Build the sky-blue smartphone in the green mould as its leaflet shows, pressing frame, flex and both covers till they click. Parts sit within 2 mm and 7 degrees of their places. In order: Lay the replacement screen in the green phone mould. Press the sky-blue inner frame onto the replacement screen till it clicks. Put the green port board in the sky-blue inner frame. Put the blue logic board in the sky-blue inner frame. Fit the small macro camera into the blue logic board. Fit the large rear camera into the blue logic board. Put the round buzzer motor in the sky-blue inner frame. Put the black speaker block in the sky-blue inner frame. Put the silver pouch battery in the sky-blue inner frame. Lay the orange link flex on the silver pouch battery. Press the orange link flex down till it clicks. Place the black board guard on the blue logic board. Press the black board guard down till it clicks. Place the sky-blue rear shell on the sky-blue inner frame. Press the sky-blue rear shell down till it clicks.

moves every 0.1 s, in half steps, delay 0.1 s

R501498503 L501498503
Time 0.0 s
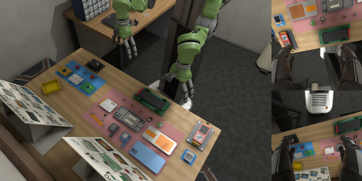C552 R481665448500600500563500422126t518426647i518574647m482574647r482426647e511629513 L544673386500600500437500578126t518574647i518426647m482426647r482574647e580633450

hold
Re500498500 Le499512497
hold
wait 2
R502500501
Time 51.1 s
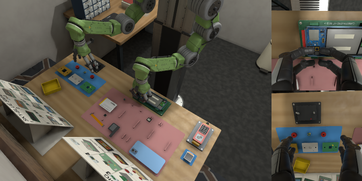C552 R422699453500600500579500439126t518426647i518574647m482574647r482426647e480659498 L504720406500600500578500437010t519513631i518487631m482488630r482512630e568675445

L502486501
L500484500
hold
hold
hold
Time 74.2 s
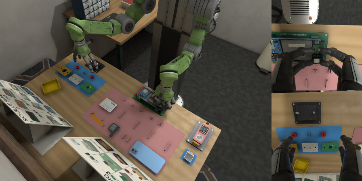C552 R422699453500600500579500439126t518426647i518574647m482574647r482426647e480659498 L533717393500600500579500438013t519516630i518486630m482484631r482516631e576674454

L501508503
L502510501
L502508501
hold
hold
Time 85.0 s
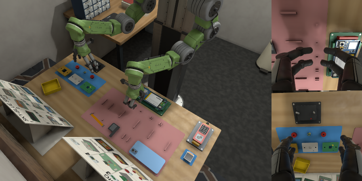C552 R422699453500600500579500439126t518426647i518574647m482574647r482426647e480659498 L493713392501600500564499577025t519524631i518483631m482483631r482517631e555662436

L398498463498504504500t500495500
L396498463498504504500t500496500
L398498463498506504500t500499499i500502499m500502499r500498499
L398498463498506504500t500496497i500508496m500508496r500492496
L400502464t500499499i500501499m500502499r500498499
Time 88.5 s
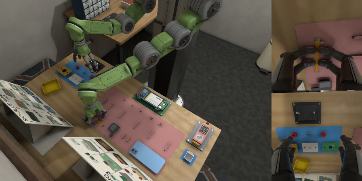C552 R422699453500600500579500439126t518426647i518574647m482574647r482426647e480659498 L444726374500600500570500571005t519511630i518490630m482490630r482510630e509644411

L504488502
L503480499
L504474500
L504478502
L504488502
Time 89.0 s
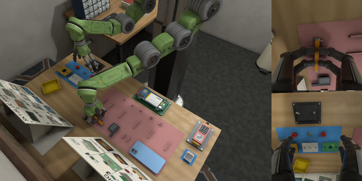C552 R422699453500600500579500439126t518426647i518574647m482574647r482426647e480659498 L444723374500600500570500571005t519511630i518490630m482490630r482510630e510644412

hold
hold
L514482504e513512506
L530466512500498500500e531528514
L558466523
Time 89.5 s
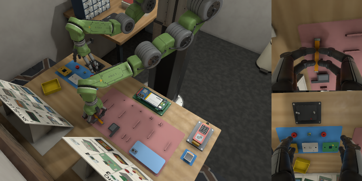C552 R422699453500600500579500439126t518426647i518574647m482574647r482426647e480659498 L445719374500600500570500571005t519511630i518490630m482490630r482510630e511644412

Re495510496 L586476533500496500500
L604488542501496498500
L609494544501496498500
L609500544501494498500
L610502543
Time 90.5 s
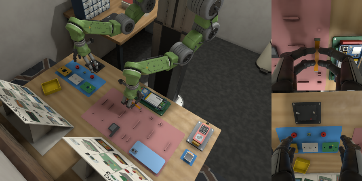C552 R422699453500600500579500439126t518426647i518574647m482574647r482426647e480660498 L495715394499600499565501576005t519511630i518490630m482490630r482510630e556664437

L608500544504494497500
L600502540
L588504534501496498500
L563514525
L537520515501498498500
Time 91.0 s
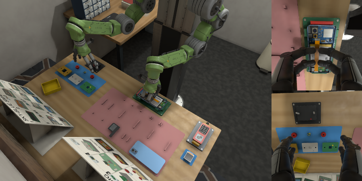C552 R422699453500600500579500439126t518426647i518574647m482574647r482426647e480660498 L519715404499600500562501579005t519511630i518490630m482490630r482510630e577664452

L516516508
hold
hold
hold
hold
hold
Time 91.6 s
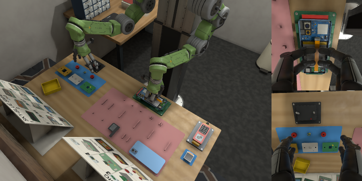C552 R422699453500600500579500439126t518426647i518574647m482574647r482426647e480660498 L522718405500600500561500579005t519511630i518490630m482490630r482510630e580664455

hold
L499500502
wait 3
L502504501
L501508498
L500508500
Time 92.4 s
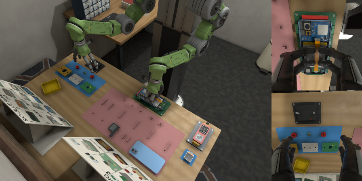C552 R422699453500600500579500439126t518426647i518574647m482574647r482426647e480660498 L522718405500600500561500579005t519511630i518490630m482490630r482510630e580664455

L502506501
L501504503
hold
hold
hold
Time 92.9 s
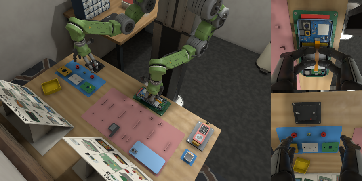C552 R422699453500600500579500439126t518426647i518574647m482574647r482426647e480660498 L522720405500600500561500579005t519511630i518490630m482490630r482510630e580665455

L503498499
hold
hold
L502500501
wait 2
Lr500499500
Lt500501500i500499500m500499500r500501500
Lt500503501i500496501m500496501r500504501
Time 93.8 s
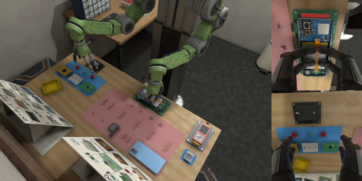C552 R422699453500600500579500439126t518426647i518574647m482574647r482426647e480660498 L522720405500600500561500579005t519511630i518490630m482490630r482510630e580665455

Lt500505501i500494501m500494501r500506501
hold
hold
hold
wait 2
L502494501
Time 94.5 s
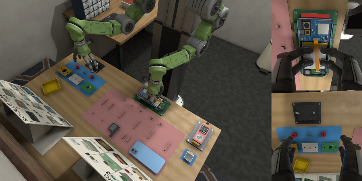C552 R422699453500600500579500439126t518426647i518574647m482574647r482426647e480660498 L522720405500600500561500579016t519516631i518484631m482484631r482516631e580665455

L502490501
hold
hold
hold
Lt500494500i500505500m500505500r500495500
hold
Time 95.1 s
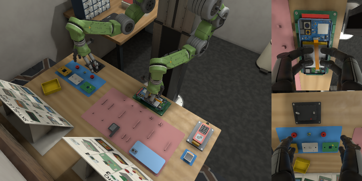C552 R422699453500600500579500439126t518426647i518574647m482574647r482426647e480660498 L522719405500600500561500579016t519516631i518484631m482484631r482516631e580665455

Lt500494500i500505500m500505500r500495500
Lt500496500i500505500m500505500r500495500
Li500505500m500505500r500495500
Lt500497500i500505500m500505500r500495500
Lt500496500i500505500m500505500r500495500
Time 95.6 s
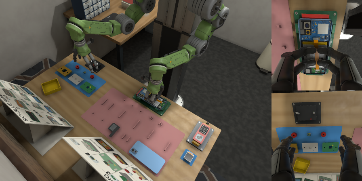C552 R422699453500600500579500439126t518426647i518574647m482574647r482426647e480660498 L522719405500600500561500579001t519508631i518491631m482491631r482509631e580665455

Lt500499499i500503498m500503498r500497498
L503500499t500494495i500511493m500511493r500489493
L509500495t500488491i500519486m500519486r500481486
L510504493t500485488i500523482m500523482r500477482
L506506496t500485489i500522483
L503506499
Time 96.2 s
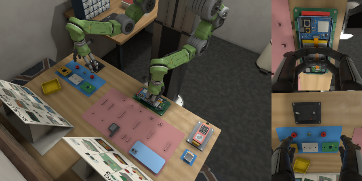C552 R422699453500600500579500439126t518426647i518574647m482574647r482426647e480660498 L523719404500600500561500579000t519505629i518495629m482495630r482505630e580665455

L502506501t499486490m500522484
L502506501
hold
L502500501r500478483
L502492501
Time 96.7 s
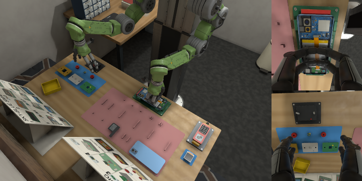C552 R422699453500600500579500439126t518426647i518574647m482574647r482426647e480660498 L523720404500600500561500579000t518505629i518495629m482495629r482505630e580665455

L502486501
L502480501
L501484503
hold
hold
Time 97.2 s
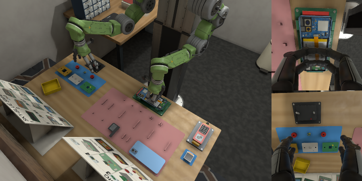C552 R422699453500600500579500439126t518426647i518574647m482574647r482426647e480660498 L524717404500600500561500579000t518505629i518495629m482495630r482505630e580664455

hold
L502502501i500521484
L502506501t500491493i500515489m500515489r500485489
L502510501t500501499i500501497m500502497r500498497
L502510501500502500500t500509502i500491501m500492501r500508501
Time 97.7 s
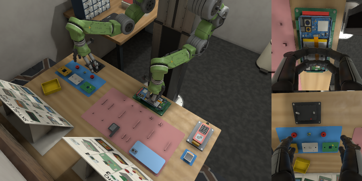C552 R422699453500600500579500439126t518426647i518574647m482574647r482426647e480660498 L524718404500600500561500579000t518505629i518495629m482495630r482505630e580664455

L501510503i500490501m500491501r500509501
L501508503t500507501i500492502
hold
hold
L502500501m500499500
hold
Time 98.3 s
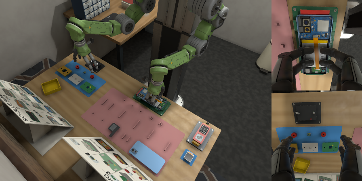C552 R422699453500600500579500439126t518426647i518574647m482574647r482426647e480660498 L524720404500600500562500579013t518515630i518486631m482486630r482514631e580665456

Lt500496500i500503500m500503500r500497500
Lt500494500i500505500m500505500r500495500
Li500505500r500495500
Lt500496500i500500499m500505500r500499500
Lt500497500i500500499m500505500
Lt500497500m500505500
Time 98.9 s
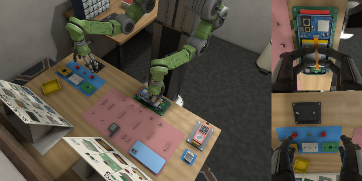C552 R422699453500600500579500439126t518426647i518574647m482574647r482426647e480660498 L524720404500600500562500579005t518509631i518488631m482491631r482512632e580665456

Lt500496500
Lt500501499i500502499m500501499r500497498
hold
Lt500502500
Lr500497499
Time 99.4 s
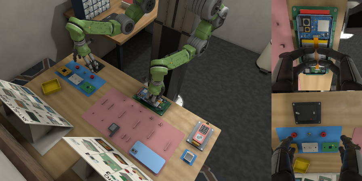C552 R422699453500600500579500439126t518426647i518574647m482574647r482426647e480660498 L524720404500600500562500579004t518508630i518488631m482495630r482512631e580665456

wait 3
L502500501500506500500
L502500501500510500500
L500500500500512500500
L500500500500510500500
hold
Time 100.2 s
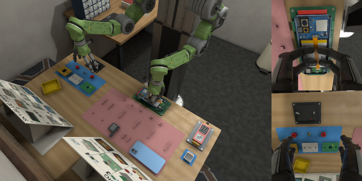C552 R422699453500600500579500439126t518426647i518574647m482574647r482426647e480660498 L524720404500600500566500576005t518508630i518487631m482495630r482513632e580665456

L502500501499504502500
hold
hold
L485484489500512500500t500501500r500496498e483506483
L468468474500526500500t500506501i500498499m500493501r500502499
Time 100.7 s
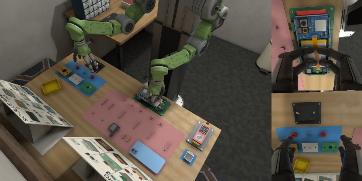C552 R422699453500600500579500439126t518426647i518574647m482574647r482426647e480660498 L524719404500600500568500573006t518508630i518486631m482495630r482514632e580665456

L444468454500544500500t500516501i500488500m500482502r500511499
L428482442500556500500t500522501i500481500m500475501r500520500
L418492435500562500500t500518501i500484500m500479500r500517500
L417496432500564500500i500490500
L417498432499566502500
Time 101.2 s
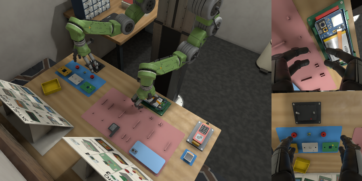C552 R422699453500600500579500439126t518426647i518574647m482574647r482426647e480660498 L507715391501600501593499538043t518530632i518471631m482471631r482529631e566666443

L419498433499566502500
L418498435499566502500
L416498434499566502500t500500499
L417498432498564504500
L419498433496564503500
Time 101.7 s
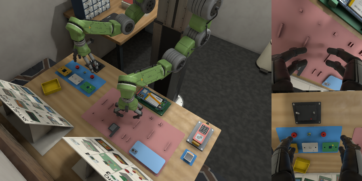C552 R422699453500600500579500439126t518426647i518574647m482574647r482426647e480660498 L486715373501600501598499480048t518532632i518468631m482468631r482532631e545664424

L425504439496560503500
L434512447498552504500
L454522461498536504500
L475530477496522503500
L491522491
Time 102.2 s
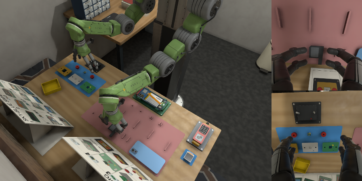C552 R422699453500600500579500439126t518426647i518574647m482574647r482426647e480660498 L469718360501600501581500441048t518532631i518468631m482468631r482532631e528657410

hold
L504502502499500502500
hold
hold
L513478510500490500500t500498500i500503500m500503500r500497500e509510509
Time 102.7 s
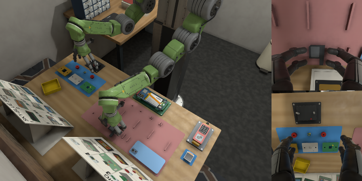C552 R422699453500600500579500439126t518426647i518574647m482574647r482426647e480660498 L468720359500600500579500439048t518532631i518468631m482468631r482532631e527657410

L528458524500480500500t500492500i500509500m500509500r500492500
L551456542500464500500t500489500i500512500m500512500r500488500
L572470558500450500500t500489500i500512500m500512500r500488500
L586484567501442498500t500490499i500510500m500511500r500489500
L587494569503440499500i500505500m500505500r500495500
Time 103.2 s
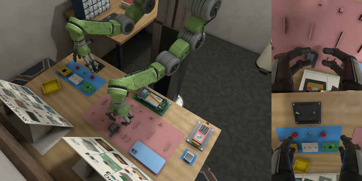C552 R422699453500600500579500439126t518426647i518574647m482574647r482426647e480660498 L480712368499600499593500463024t518520631i518480631m482480631r482520631e536662417

L587500569503438499500t501500500i500501500m500501500r500499500
L587502569503438499500t500502499i500508497m500507497r500493497
L587500569501438498500t500502500i500502500m500502500r500498500
L587500569501438498500t500500499i500502499m500502499r500498499e577504567
L588500572503438499500t500492497i500508496m500508496r500492496e577502567
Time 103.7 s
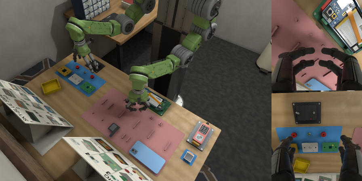C552 R422699453500600500579500439126t518426647i518574647m482574647r482426647e480660498 L501712385499600499599501516015t518518630i518487630m482487630r482513630e556666434

L587500569503440499500t500497501i500499501m500499501r500501501
L582504565503444499500t500497499i500502499m500503499r500497499
L572508558503450499500t500501502i500495503m500495503r500505503
L553520542501462498500
L532528526501476498500
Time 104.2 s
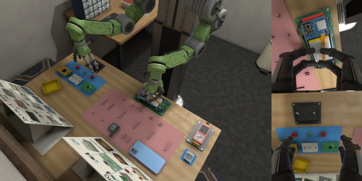C552 R422699453500600500579500439126t518426647i518574647m482574647r482426647e480660498 L521713401499600500580501560010t518514630i518488630m482488630r482512630e576665452

L514522513
Li500499500
hold
hold
L502506501
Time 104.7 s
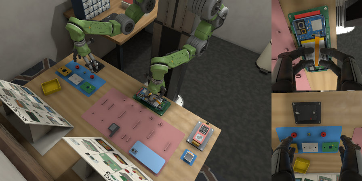C552 R422699453500600500579500439126t518426647i518574647m482574647r482426647e480660498 L524717404500600500576500565013t518514631i518486631m482485631r482514631e580665456

L501514503
L501516503
L502512501
L502506501500500500500
hold
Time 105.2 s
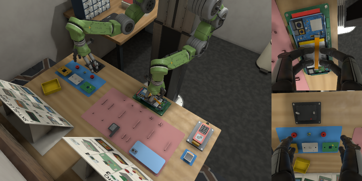C552 R422699453500600500579500439126t518426647i518574647m482574647r482426647e480660498 L524719404500600500576500565013t518514631i518486631m482485631r482514631e580666456

hold
Lt500495500i500505500m500505500r500495500
hold
Lt500495500i500505500m500505500r500495500
Lt500496500i500505500m500505500r500495500
Lt500501499i500501499m500501499r500499499
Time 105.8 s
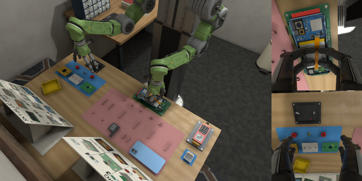C552 R422699453500600500579500439126t518426647i518574647m482574647r482426647e480660498 L524720404500600500576500565005t518510631i518489631m482489631r482511631e580666456

Li500502498m500502498r500498498
Lt500501498
Li500501499r500498499
hold
hold
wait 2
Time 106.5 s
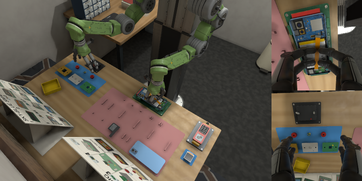C552 R422699453500600500579500439126t518426647i518574647m482574647r482426647e480660498 L524720404500600500576500565005t518511630i518491630m482490630r482510630e580666456

L500496500
L502494501
L502494501500494500500
L502496501500482500500
L502498501500474500500
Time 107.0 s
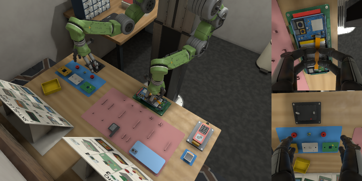C552 R422699453500600500579500439126t518426647i518574647m482574647r482426647e480660498 L524719404500600500574500567005t518511630i518491630m482490630r482510631e580666456

L502498501500472500500
L501498503500480500500
L501500503500490500500
hold
hold
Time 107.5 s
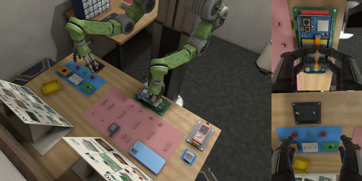C552 R422699453500600500579500439126t518426647i518574647m482574647r482426647e480660498 L524719404500600500562500579005t518511630i518491630m482490630r482510631e580664456

hold
L500500500500498500500
L500502500
L500504500500498500500
L502504501
hold
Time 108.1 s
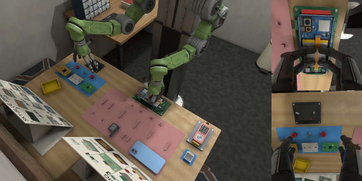C552 R422699453500600500579500439126t518426647i518574647m482574647r482426647e480660498 L523719404500600500561500579005t518511630i518491630m482490630r482510631e580665455

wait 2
Lm500501499r500499499
Lm500501500r500499500
Lt500501500i500499500m500499500r500501500
Lt500502500i500498500m500498500r500502500
Lt500503500i500497500m500497500r500503500
